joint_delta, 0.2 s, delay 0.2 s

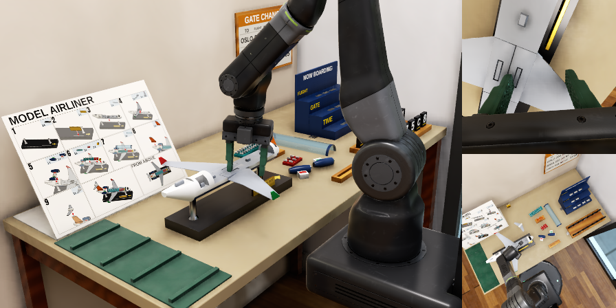R joints -11 21 113 1 41 -106, 412 4 109, 8 3 -100, -90 -44 -8, 67. Torso joints 422. Base. Camera -334 923 596, 61 -71 -36, -77 -64 -4

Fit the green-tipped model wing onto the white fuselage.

R499526493495508496498 T499 B500500500
